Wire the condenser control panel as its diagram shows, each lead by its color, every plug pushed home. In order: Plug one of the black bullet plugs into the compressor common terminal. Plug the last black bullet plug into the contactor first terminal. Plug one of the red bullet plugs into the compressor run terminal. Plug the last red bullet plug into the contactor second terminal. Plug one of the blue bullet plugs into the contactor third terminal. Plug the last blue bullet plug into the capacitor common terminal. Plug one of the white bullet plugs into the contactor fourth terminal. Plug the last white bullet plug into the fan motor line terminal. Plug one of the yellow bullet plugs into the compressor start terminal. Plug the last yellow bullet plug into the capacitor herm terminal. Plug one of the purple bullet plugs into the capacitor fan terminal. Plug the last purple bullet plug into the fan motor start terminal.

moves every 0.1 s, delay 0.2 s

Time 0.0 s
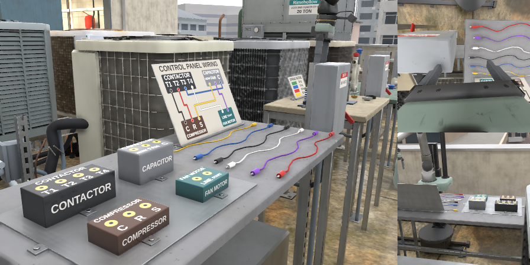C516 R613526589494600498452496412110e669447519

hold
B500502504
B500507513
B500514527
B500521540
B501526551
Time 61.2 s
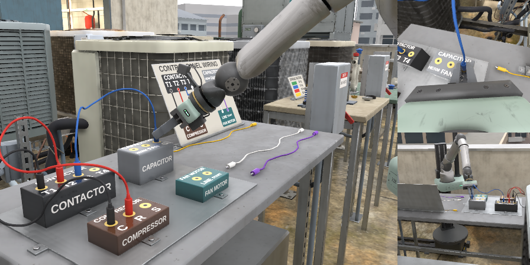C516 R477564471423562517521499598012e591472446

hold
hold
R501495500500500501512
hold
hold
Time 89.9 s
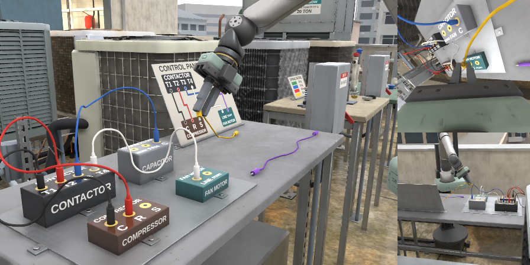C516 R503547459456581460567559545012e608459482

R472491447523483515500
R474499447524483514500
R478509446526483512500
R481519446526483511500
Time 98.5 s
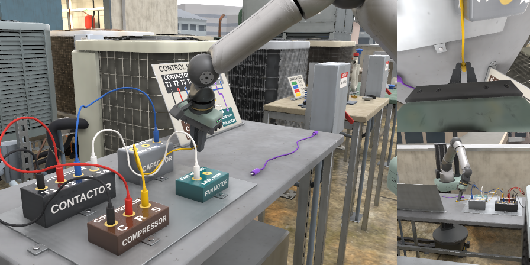C516 R502576489489592537423469555012e585475460

R493469479487508526500
R492469479485508524500
R490473480484508519500
R487480478483508513500
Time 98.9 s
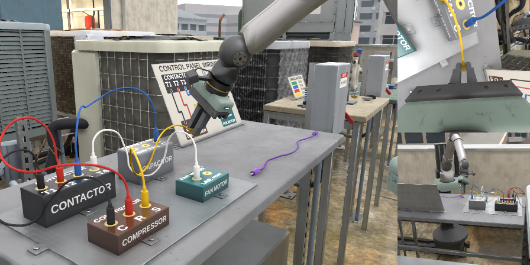C516 R499563480454586524448452571012e601462458

R481490478482508508500
R475497479481508506500
R472502478481507505500
R470504477481507505500
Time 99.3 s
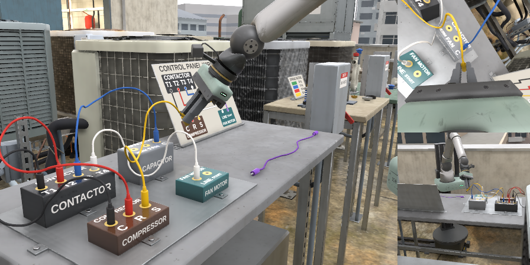C516 R493554470438578510468464588012e605459461

R469504479481506508500
R468504480482505512500
R468506485486504515500
R469508490491502515500
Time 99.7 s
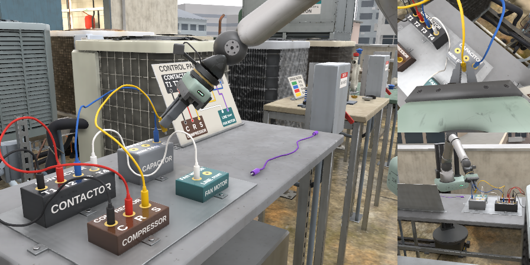C516 R480555460432573494481489598012e597465468

R475507494496501514500
R483504497499501513500
R492502498500500508500
hold
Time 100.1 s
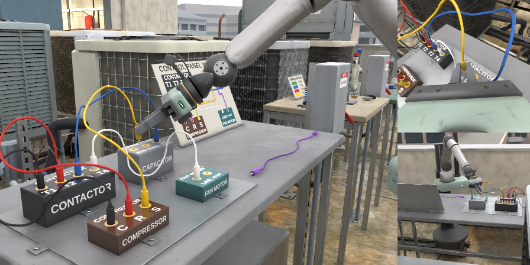C516 R467558456418556488486501599012e588473475

hold
hold
hold
hold
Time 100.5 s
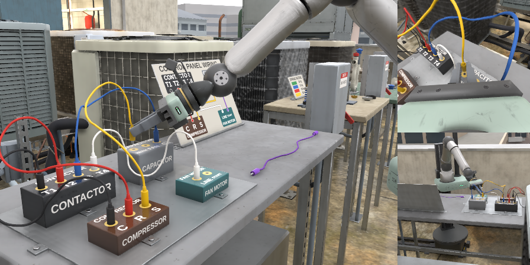C516 R465558455414550488486501599012e586475477

hold
hold
hold
R501505500
R502509500501500500500
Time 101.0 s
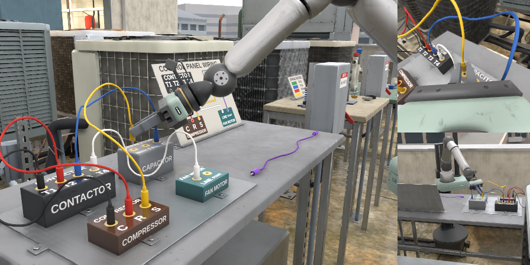C516 R465558455414550488486500599012e586475476

R501511500
R500512499
R500516500500500499500
R499520500500500497500
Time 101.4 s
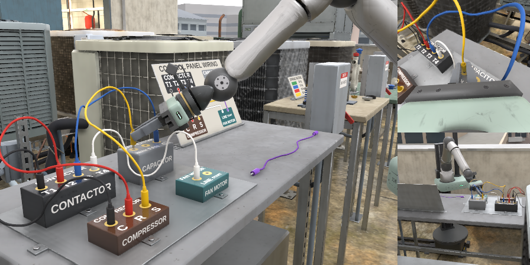C516 R465561455414550488486500599012e585476476

R499520500
R499514500
R500506500501500498500
R500499500500500499500
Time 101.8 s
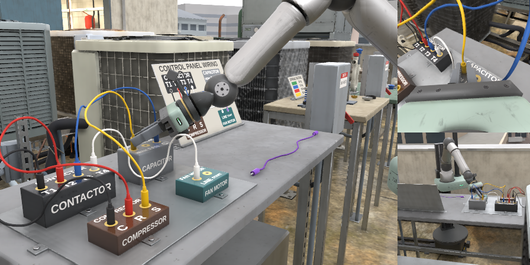C516 R465564455414549488486500599012e583477477

R500497500
hold
hold
R500497500500500501511
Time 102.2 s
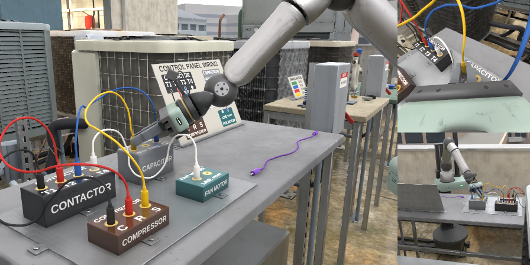C516 R465564455414550488486500599012e584477477

hold
hold
hold
R505499501500499496500
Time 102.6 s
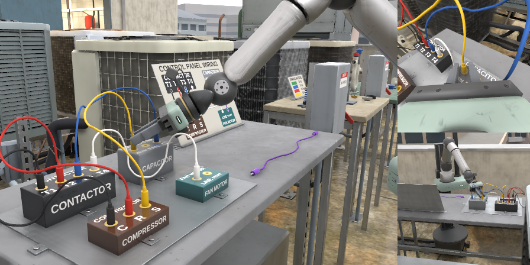C516 R465563455414549488486500599023e584477476

R512496502500499491500
R522490503500500487500
R533484503499500485500
R539484505494502484500
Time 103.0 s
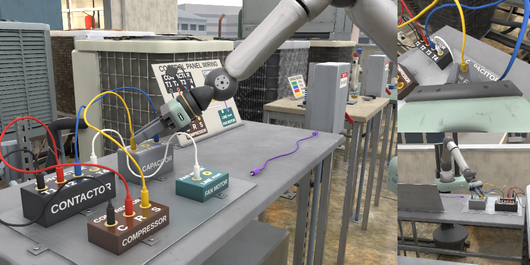C516 R468562456417555487485501599023e586474476

R539491507488506483500
R535499507481511484500
R531505507476516487500
R528508509475519489500
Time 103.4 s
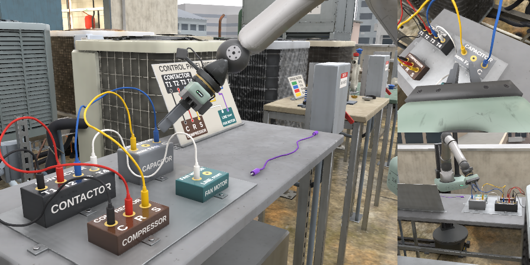C516 R483556458432572484491513599023e598465477

R528509508475520489500
R528508507475520489500
R528508508475520489500e514499522
R528508508476519488500
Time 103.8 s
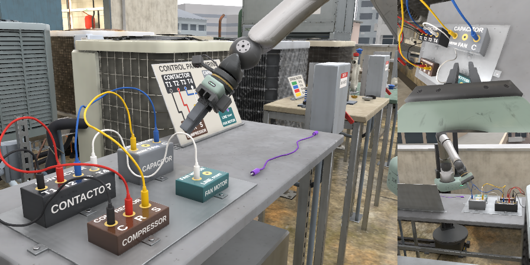C516 R496559461440576474522546586023e605462487

R527508508476519488500
R527508509477520488500
R528508509478520487500
R528508508478520486500
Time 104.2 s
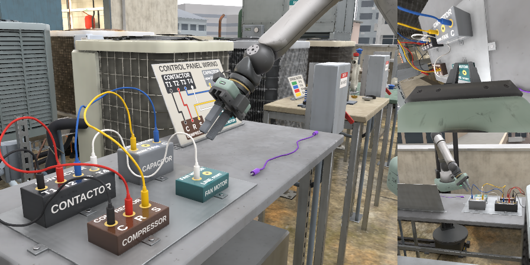C516 R509563465444575464554566552023e611462497

R527508508479520486500
R527508508480519486500
R528508508480519486500
R528509509480519484500
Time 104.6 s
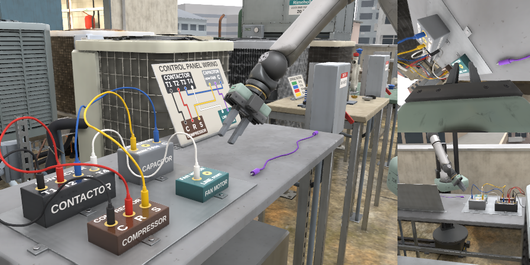C516 R521566469447573456578562509023e617461503

R528509509480518481500
R527508508480517479500
R527508508481517478500
R523506506485514481500
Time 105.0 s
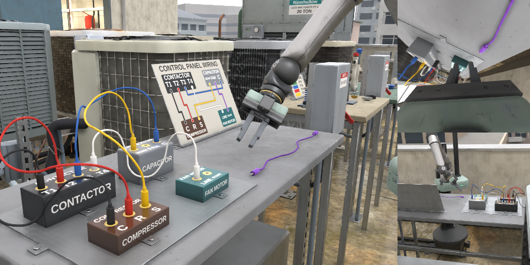C516 R533570473451571449587537469023e622460504

R516504504490509487500
R509503502495505493500
R503502501498502497500
hold
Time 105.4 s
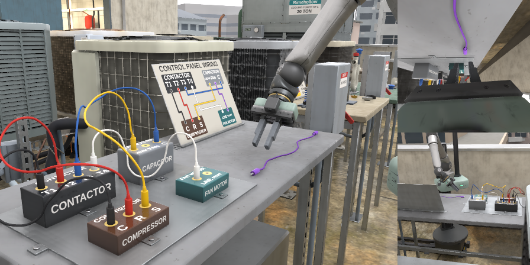C516 R543572476460571442584503446023e622459502

hold
hold
hold
R498505497
R496511494
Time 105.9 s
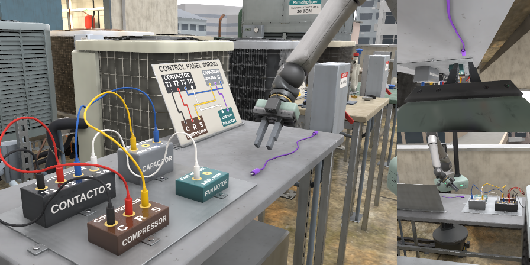C516 R544573476460571441583500444023e622459503

R494518491
R492524488500501501500
R491524488
R493519490
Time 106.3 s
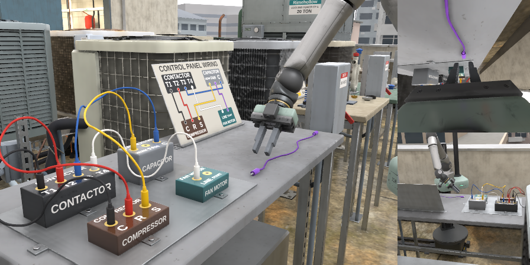C516 R542577474461571441583500444023e618462505

R495513493
R497508496
R499503498
R499501499500500500477
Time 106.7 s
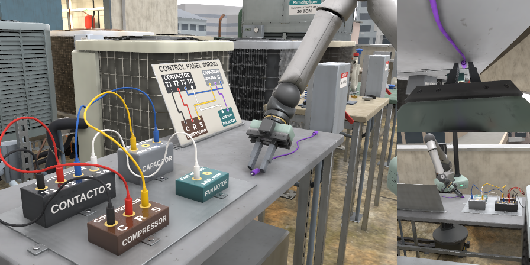C516 R539586469459570442582501443023e612469511

hold
hold
hold
R499501499501500500500
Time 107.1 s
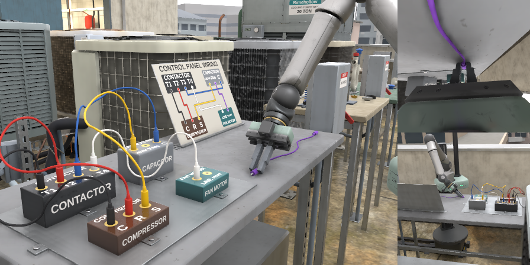C516 R539586469460570441583500443012e611469512

R497497499503498502500
R495491500507494505500
R491483500513490510500
R487477499518486514500
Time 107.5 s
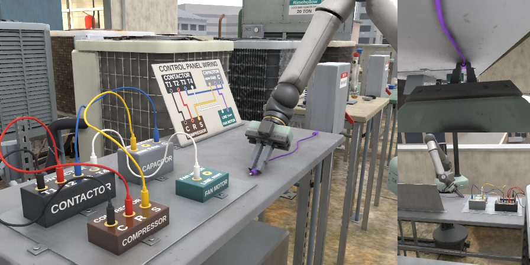C516 R538586468459571443584504446011e611469511

R482476499521484515500
R478477499522482515500
R475479498523482514500
R473480498523482513500
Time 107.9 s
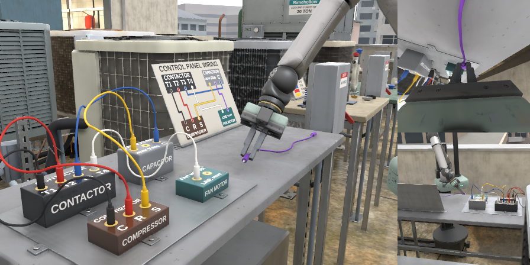C516 R532576468455577454589534471011e615462502

R472480497524482513500
R472480498524481512500
R473480498525481511500
R472481498525482510500
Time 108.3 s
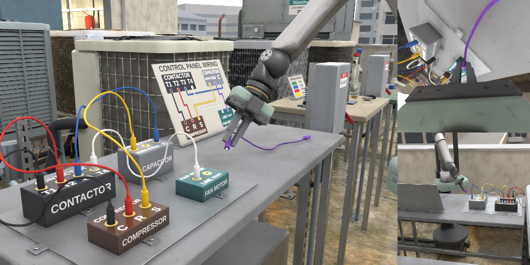C516 R520567467450581469582556513011e615458491

R471485496526482509500
R469489496526481508500
R468492495526481507500
R467494496527482506500
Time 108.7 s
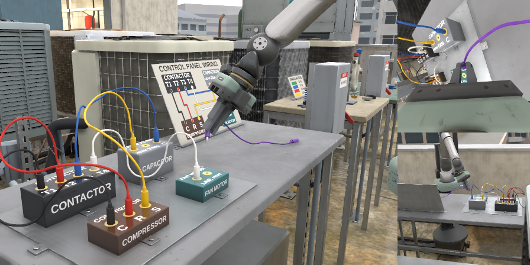C516 R507559465444582485563553556011e612456478

R467495495528482505500
R467496495527482504500
R466497496526484504500
R466499497523486504500
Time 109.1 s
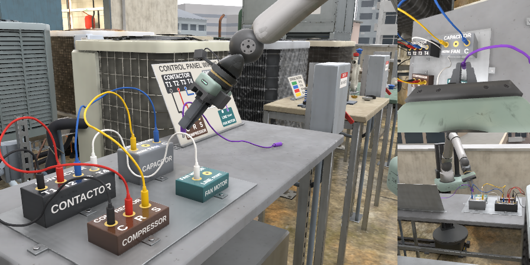C516 R492557463439579502538527588011e605459463

R466503499516490504500
R468508504509495504500
R476509504504498503500
R485506502501499502500
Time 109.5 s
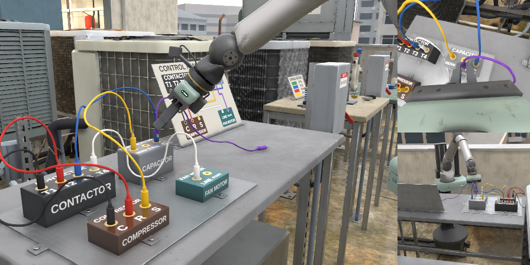C516 R477557462433573513520501598011e596467452

R493503502
hold
hold
hold
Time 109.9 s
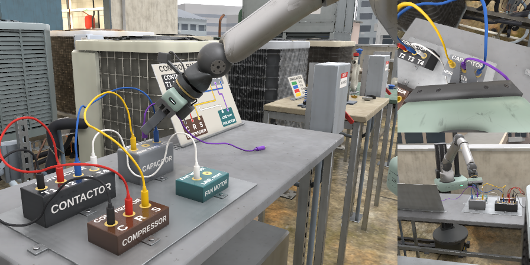C516 R471559463431571513518500598011e590472451

hold
R501503501500500502500
R501507501500500503500
R501510501
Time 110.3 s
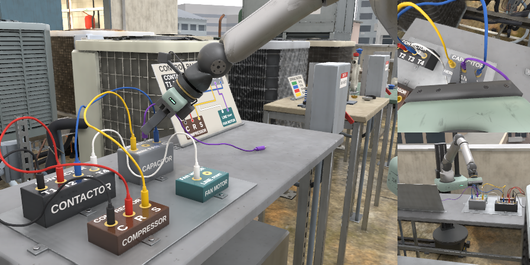C516 R471559463431571513519500598011e590472451

R500512500
R500516500500500498500
R500519500500500497500
R500519500
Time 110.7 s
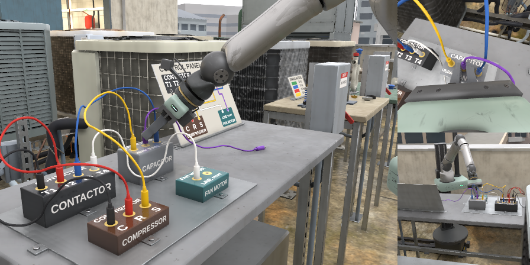C516 R472563463429569513518500598012e589473449

R500513501
R500506501500500498500
R501498500500500499500
R501496500
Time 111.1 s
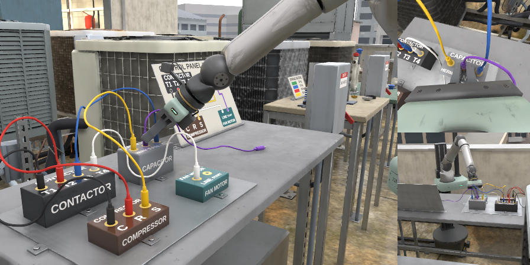C516 R471564463429569513518500598011e588474448

hold
hold
R501496501500500501512
hold
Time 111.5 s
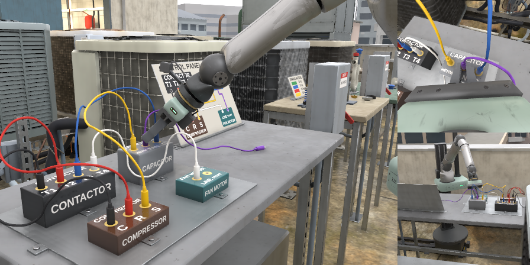C516 R472564463430570513518500598011e588474449

hold
hold
R503499499500500499500
R510495498500500497500
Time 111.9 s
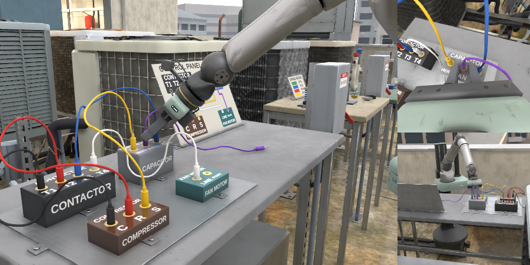C516 R472563463429569513518500598023e589473449

R519489497501500496500
R530482495501501496500
R536482498504500495500
R535489507509499494500
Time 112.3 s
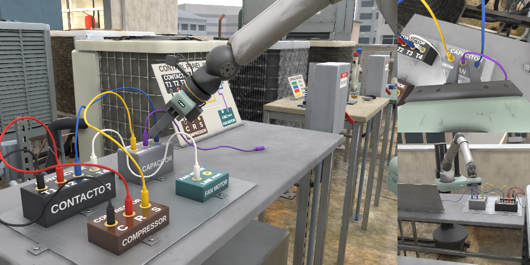C516 R478560463432572514519499598023e592470449

R529498516514499492500
R526504522518498490500
R524509526519497487500
R524511527518497483500e498502498
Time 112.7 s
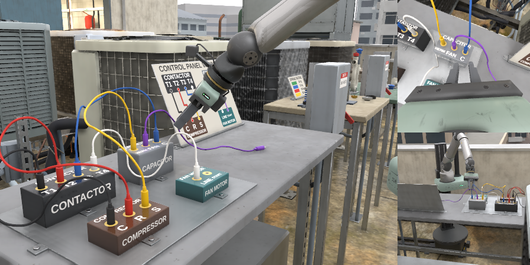C516 R492556467439575525516481597023e603463444

R525511528516497480500
R525510528515497478500
R526510526513496476500
R526511525510496475500
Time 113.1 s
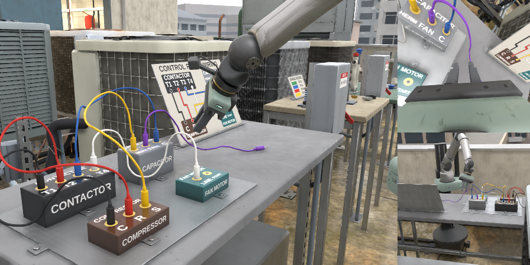C516 R503561479458580543502454589023e603464442

R527511526507497474500
R527510525506497472500
R527509524504497471500
R527510524501498470500
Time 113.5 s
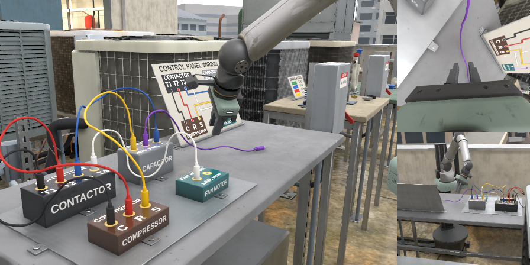C516 R515565491487584553477445580023e598466447

R528509524498498468500
R528508523496498467500
R527507523495499467500
R527507522493500467500
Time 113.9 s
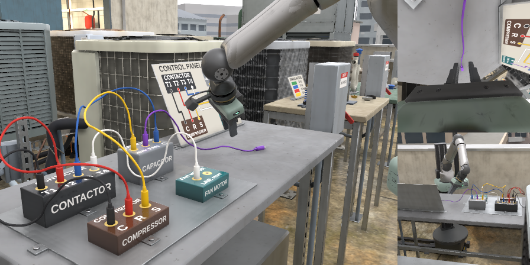C516 R527569501525580554451462578023e589472453

R522505517493501473500
R515503512495501481500
R509501507497500489500
hold
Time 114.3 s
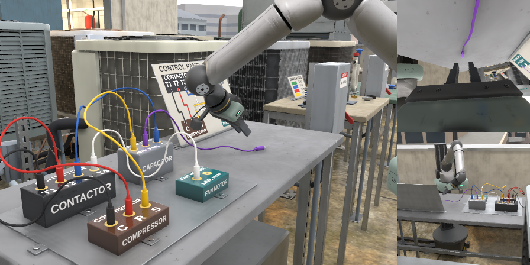C516 R537571510558567547441494580023e578483461

R501500500500500499500
hold
hold
hold
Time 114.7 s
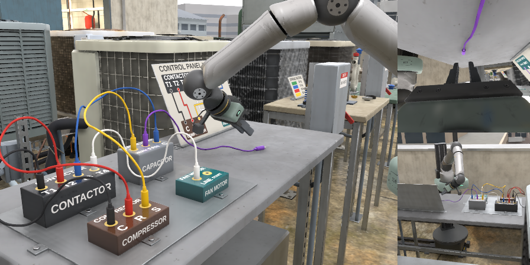C516 R539572511562563546440500580023e576486463

R504505503500502500500
R508511507500503500500
R514518512501504500500
R519524514501506500500
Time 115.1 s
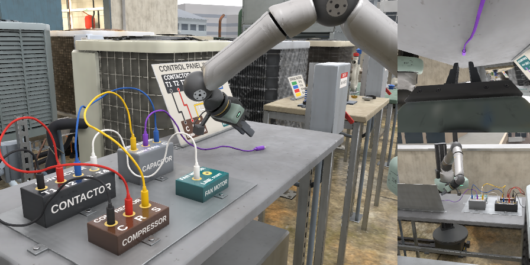C516 R540573512563563545442500581023e576486463

R519525513500505500500
R516521511500503500500
R511514507
R506509504500501500500
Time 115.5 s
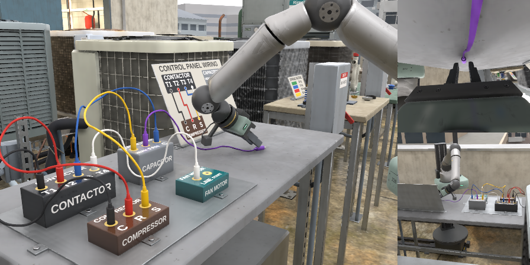C516 R548583518566563541448500585023e574489467

hold
R500501500500500500477
hold
hold
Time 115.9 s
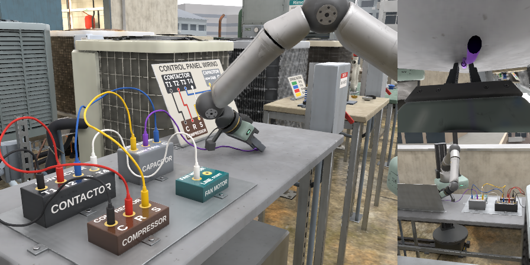C516 R550586519567563540449500586022e573490468

hold
R499500501500500501500
R498495499502499505500
R496489495505499511500
R493481487508499520500
